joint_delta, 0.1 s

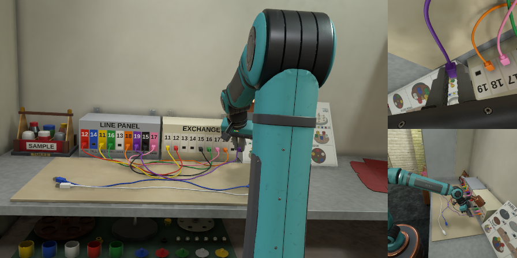R joints 15 2 107 -19 40 32, 743 -229 96, 46 -34 -82, 59 81 0, 14. Camera -344 260 381, 94 -27 -19, -26 -96 6

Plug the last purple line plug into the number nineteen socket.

R523535468629463278486
